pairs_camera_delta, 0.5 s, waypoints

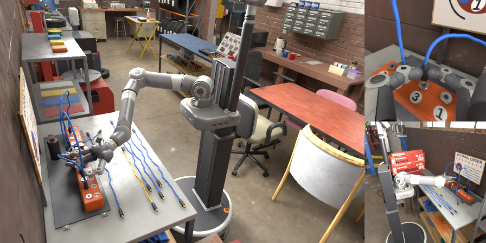R -453 231 1122, -52 60 -61, -85 -32 41, 7, tips 0 -17 157, 30 126 156, 0 14 159, -30 125 156. Base. Camera 904, 7 -86 -50

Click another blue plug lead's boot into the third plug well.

position x=-3 y=+9 z=+4 rotation rx=+0.0 ry=-0.1 rz=-0.1 grip=-7 thumb thumb_x=+0 thumb_y=+14 thumb_z=-8 index index_x=+0 index_y=+2 index_z=-2 middle middle_x=+0 middle_y=-23 middle_z=-15 ring ring_x=+0 ring_y=+2 ring_z=-2 | base forward=+0 left=+0 turn_left=+0.0
